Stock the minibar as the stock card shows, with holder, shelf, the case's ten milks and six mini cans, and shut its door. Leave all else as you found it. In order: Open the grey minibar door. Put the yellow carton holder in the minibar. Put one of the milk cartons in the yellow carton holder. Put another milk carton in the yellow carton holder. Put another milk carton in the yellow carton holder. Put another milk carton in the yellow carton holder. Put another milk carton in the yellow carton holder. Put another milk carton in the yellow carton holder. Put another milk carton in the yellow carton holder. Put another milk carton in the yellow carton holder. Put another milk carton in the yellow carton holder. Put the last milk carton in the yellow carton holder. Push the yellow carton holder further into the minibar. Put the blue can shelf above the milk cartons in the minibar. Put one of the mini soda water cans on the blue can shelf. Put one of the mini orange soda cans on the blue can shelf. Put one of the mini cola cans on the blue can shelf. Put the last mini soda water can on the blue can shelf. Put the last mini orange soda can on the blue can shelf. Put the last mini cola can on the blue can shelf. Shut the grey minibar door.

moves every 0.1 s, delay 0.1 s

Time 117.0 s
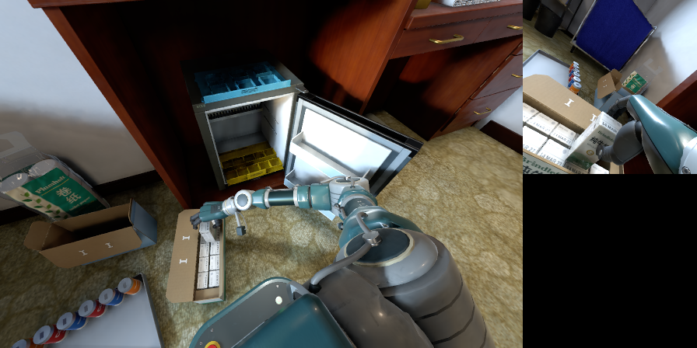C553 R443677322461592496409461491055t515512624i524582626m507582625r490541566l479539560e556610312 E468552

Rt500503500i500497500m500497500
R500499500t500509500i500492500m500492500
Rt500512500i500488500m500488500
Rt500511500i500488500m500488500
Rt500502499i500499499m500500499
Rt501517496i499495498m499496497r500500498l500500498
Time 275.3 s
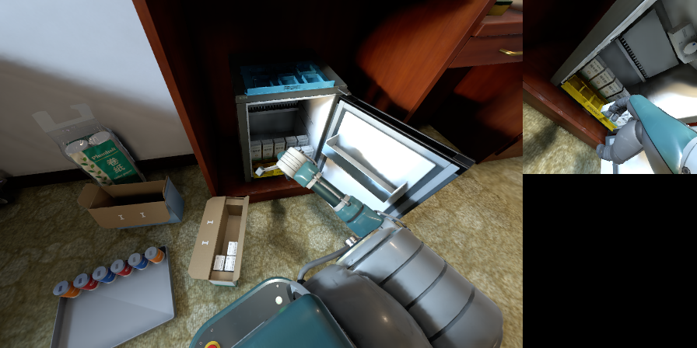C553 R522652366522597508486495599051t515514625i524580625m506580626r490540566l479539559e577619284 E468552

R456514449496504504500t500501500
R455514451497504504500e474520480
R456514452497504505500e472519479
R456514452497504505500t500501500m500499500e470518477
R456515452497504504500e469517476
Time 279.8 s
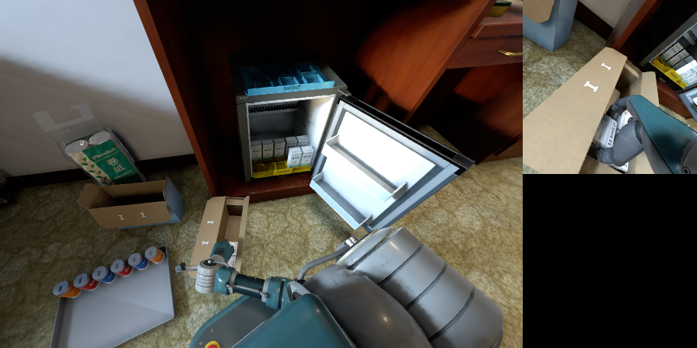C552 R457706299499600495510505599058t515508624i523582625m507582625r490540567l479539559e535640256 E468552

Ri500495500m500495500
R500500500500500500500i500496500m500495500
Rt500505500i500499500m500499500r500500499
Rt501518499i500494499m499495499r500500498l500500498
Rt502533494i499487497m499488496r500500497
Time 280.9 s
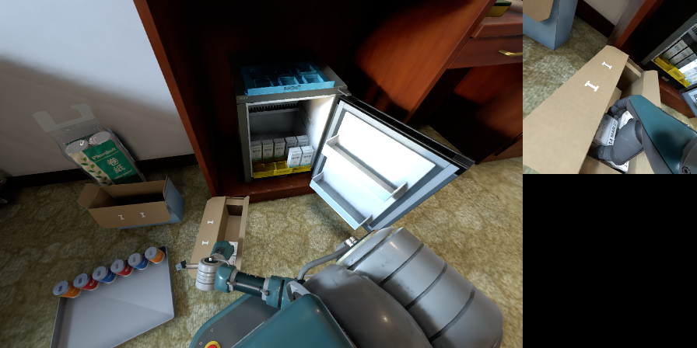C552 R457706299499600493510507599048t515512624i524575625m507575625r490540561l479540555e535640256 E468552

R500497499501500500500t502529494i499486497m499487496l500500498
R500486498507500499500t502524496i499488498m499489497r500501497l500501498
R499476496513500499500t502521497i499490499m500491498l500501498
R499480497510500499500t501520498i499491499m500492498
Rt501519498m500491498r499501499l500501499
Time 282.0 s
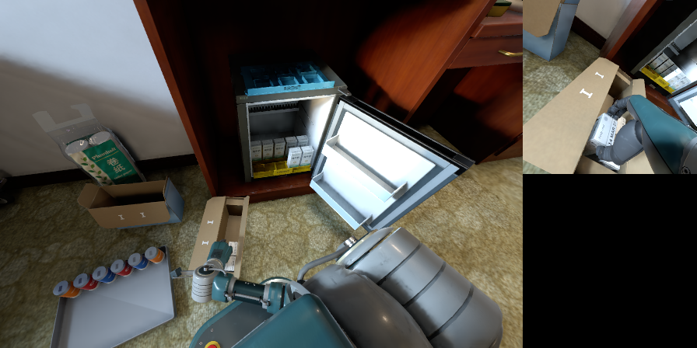C552 R457698299501600506510494599048t515512625i524575625m506575625r490543556l478542551e536640254 E468552

Rt502533492m499485495
Rt502532493i499484497
Rt502530494i499485497m499486496
Rt502528495i499486497m500487497
R501499507t502525496i499487498m500489497
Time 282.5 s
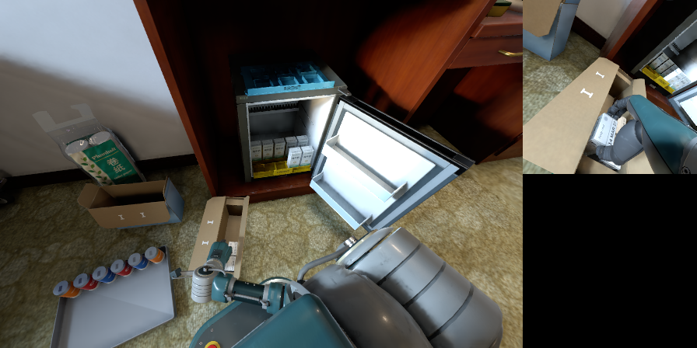C552 R457699299501600506510494599048t515512625i524575626m506575625r490543556l478542551e535640254 E468552

R502500520501499501500t501524496i499488498e503499514
R503500529t501523496m500490497e503499519
R503500532t501522496i499489497e502499519
R503500531500500501500
R503500531501499502500t502525496i498487498m499488497
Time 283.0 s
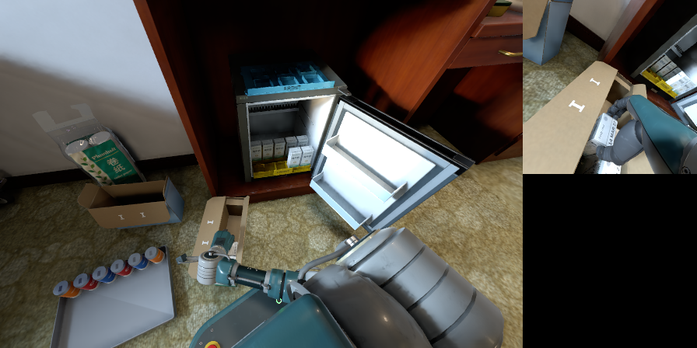C552 R458699311500600506509494599049t514512624i524575625m507576625r490543556l478542551e536640260 E468552

R503500531t503532494i498485497m499486496
R502500532t503536491i498482496m499484494
R506501527500499501500m499484495
R512502519t503535492i498483496
R520504511t503534492m500485495
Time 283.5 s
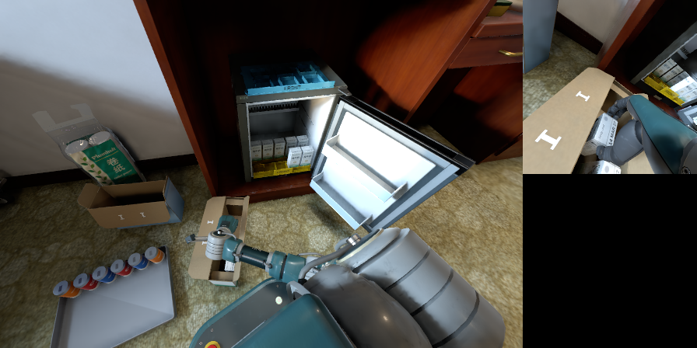C553 R461700327497600507507493600048t515512624i524575626m506575625r490543556l478542551e537639269 E468552

R526506503t503532493i499484496e523497501
R523508499501500500500t502528494i499487497m500487496e520497500
R511511499t502525496m499489497
R502510499t502524496i499488497m499490497
Rt502523497i499489498
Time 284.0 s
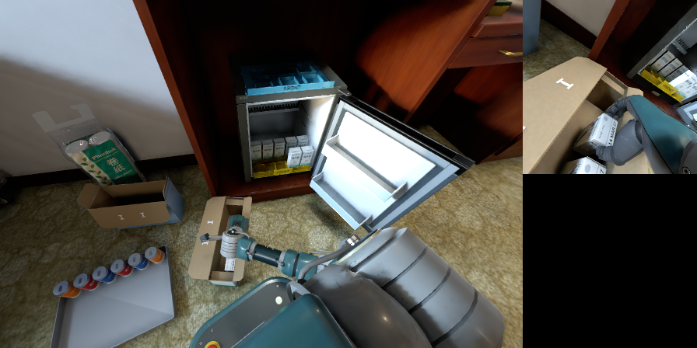C552 R470705328497600507507493599048t515512624i523575625m506575625r490543556l478542551e545637269 E468552

R499500500t501512499i500494499m500495499
Rt500501500i499500500m500499500
Rt500499500i500501500m500501500
Rt500499500i500502500m500502500
R500500499t500498500i500502500m500502500
Rt501498500i500502500m500502500
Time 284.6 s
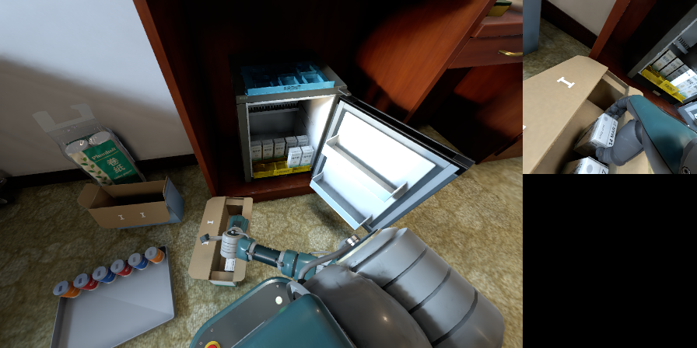C552 R470706329497600508507493599053t514509624i523577625m506578625r490543556l478542551e544637269 E468552

Rt501494500i500509500m500509500r500499502l501498502
Rt501497500m500510500r500498506l501498503
Rt500499500m500507500r500499505l501498506
Rt500501500m500502500r500499503l500499505
Rt500501500m500499500r500500502l500499503
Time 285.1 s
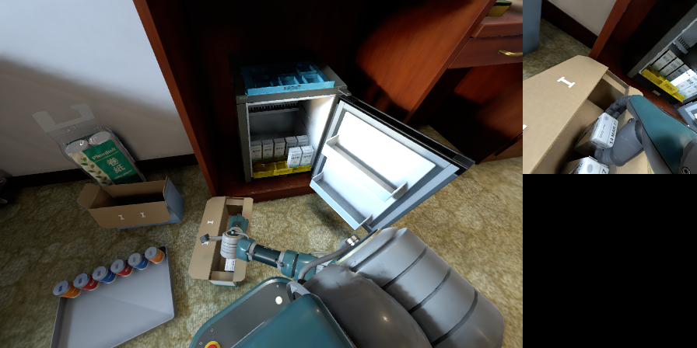C552 R470706328497600508507493599065t515506624i524586625m506587625r490541561l479539556e544637269 E468552

Rt500501500r500500502l500500502
Rt500501500r500500502l500500502
Rr500500502
R500494500r500500502
R500484500r500500502
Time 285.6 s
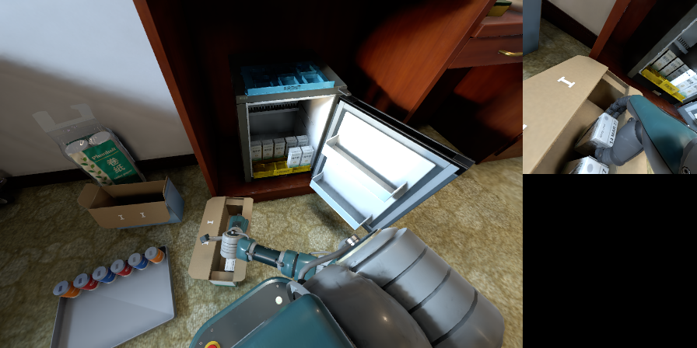C552 R470706328497600507507493599064t515507624i524586625m506587625r490541564l478539559e544637269 E468552

R500476500
R500473500r500499501
R500479500499491498500t500505500i500495500m500495500
R499490500496474496500e523489525
R498496500494463494500t500509500i500490500m500494500e528482537
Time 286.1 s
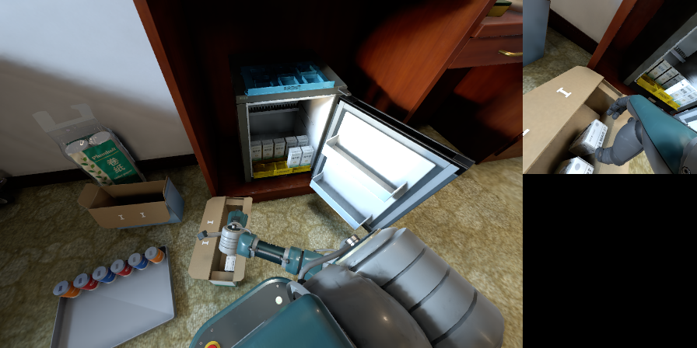C552 R470695328498600506497494600060t515509625i523584625m506584625r490540566l478539559e548637270 E468552

R498497500494459493500t500504500i500495500m500495500e525478542
R497498499494458493500t500508500i500491500m500491500
R497498499493458494500t500508500i500495500m500495500
R498498499493459494500t500510500i500490500m500492500
R498498499493459493500t500510500i500495500
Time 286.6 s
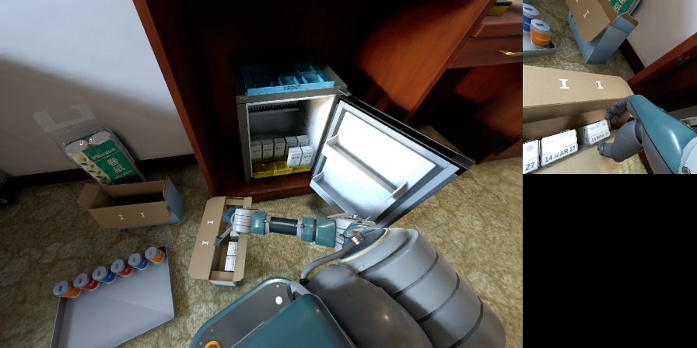C553 R468694328511599497429510569039t515520625i524573625m506575625r490540566l478539559e559625291 E468552

R498498499493459493500t500511500i500491500m500490500
R497497500493459494500t500509500m500488500
R498497500494468496500t500504500i500495500m500495500
R499498501497484498500t500503500i500495500m500495500
Rt501508498i500495499m500497499r500500499
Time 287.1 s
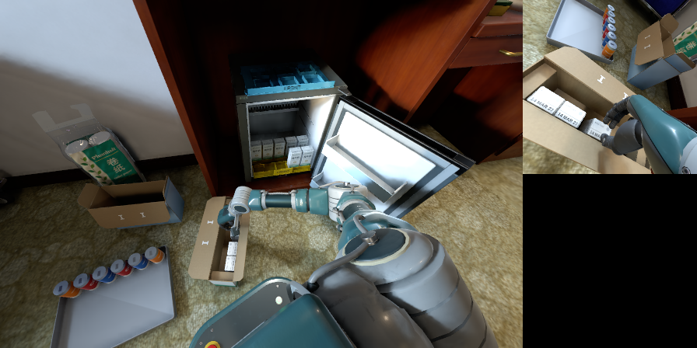C553 R468693327524597498403524509015t515532625i524563626m506562625r490540566l478539559e556613310 E468552

Rt500502500i500498500m500497500r500501500
Rt500508498i499496499m500496499
R499505499500500500500t499499500i500499500m500499500
R498515498500499499500t499498500
R498518498500499498500i501501500r500499500
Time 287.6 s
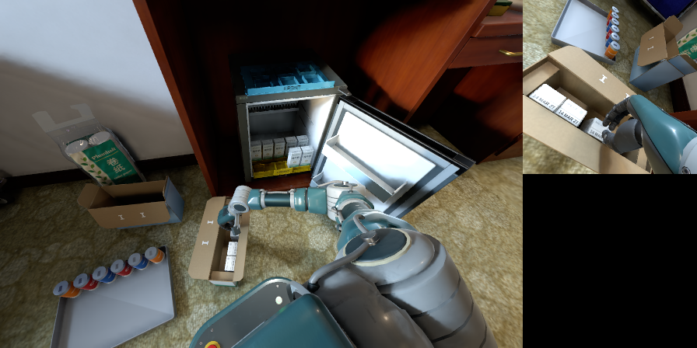C553 R468694327524597498403524507005t515538623i523558625m506558625r490541566l478539559e554613311 E468552

R498513500500499498500t500497501
R499508500500499497500m500501500
R499506500500500497500
R499505500
R501503500500500498500i500502501
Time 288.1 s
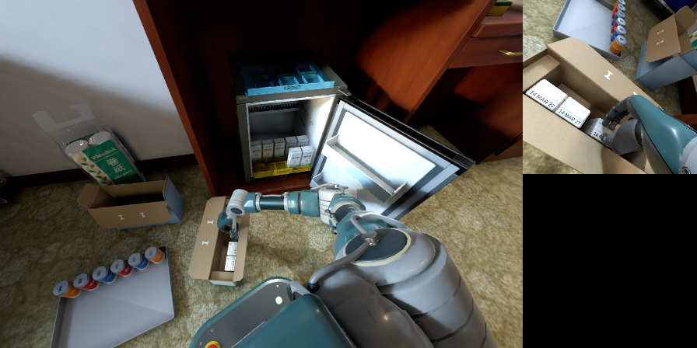C553 R467700327528596498404528506009t515534625i524557624m506559625r490540566l478539559e550615310 E468552

R501503500501500499500t500498500i500506502m500504501
R500503500501500501500i500508502m500505501
R499502500500500503500t500495500i500512502m500508501
R498502500500500503500i500513502m501509502
R498503500501500503500t500496500i501514502m501509502
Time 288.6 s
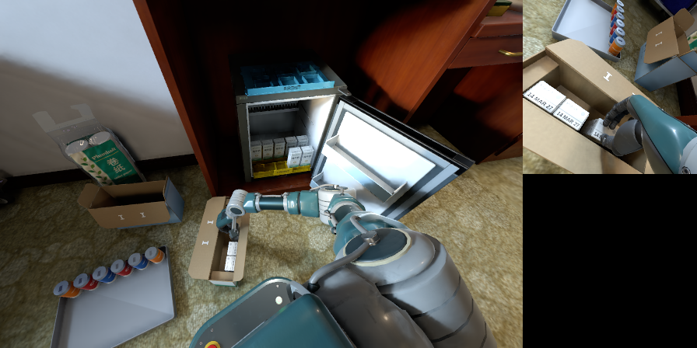C552 R465700327526597498404526506015t515531625i523559624m506562624r490540566l478539559e549615310 E468552

R499504500501500504500t500497500i501513502m501508502
R501504500500500504500t500496500i501514502m500509502
R501505500500500504500m500507501
Ri501510501
R503505499500501500500i501506501m499501501
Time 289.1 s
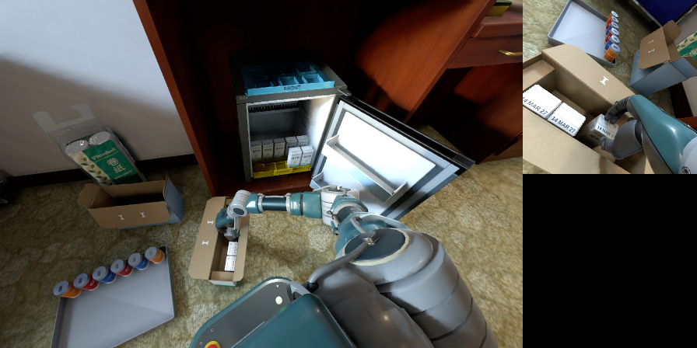C552 R463700328517598499402517506031t515526625i523572626m507572625r490540566l478539559e551616309 E468552

R503505499500501503500i501504501m499500501
R504506499500500510500i500502500m499499501
R506507499501500515500i500499500m500499501
R506506499501500516500i500496499m500499501
R505505498500500516500t500499500i500495499m500501501
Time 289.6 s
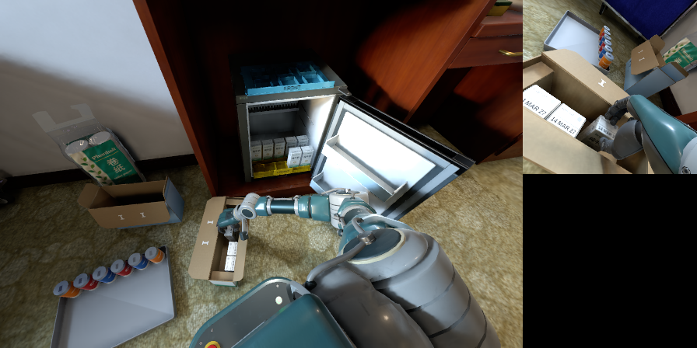C553 R464701327499600500400499506032t515525625i524575626m506570625r490540566l478539559e556616307 E468552

R504502498500500515500i500496499
R503500500501501513500t500496500i499500500m500504501
Ri500501500m500503500
R499500501501501500500t501495500i500502500m500502499
R498501501500500497500t500492500i500503500m500502499e495496508
